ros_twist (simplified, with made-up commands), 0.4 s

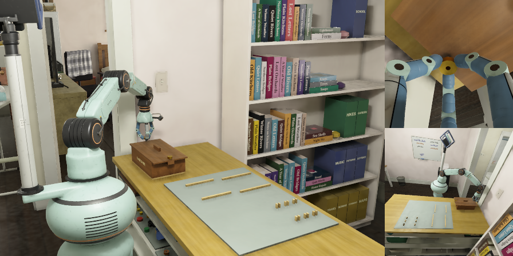R 514 -422 928, 0 0 -100, -39 92 0, 19, tips 0 -18 146, 15 8 146, -15 8 146. Base. Camera -1493 242 1586, 87 -41 -28, -43 -90 -1

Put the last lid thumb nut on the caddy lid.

twist: {linear: {x: 0.000, y: 0.000, z: 0.013}, angular: {x: 0.00, y: 0.00, z: 0.00}}
gripper: {position: 0.004}
thumb: {thumb_x: 0.000, thumb_y: 0.000, thumb_z: 0.000}
index: {index_x: 0.000, index_y: 0.000, index_z: 0.000}
middle: {middle_x: 0.000, middle_y: 0.000, middle_z: 0.000}
cmd_vel: {linear: {x: 0.000, y: 0.000}, angular: {z: 0.000}}
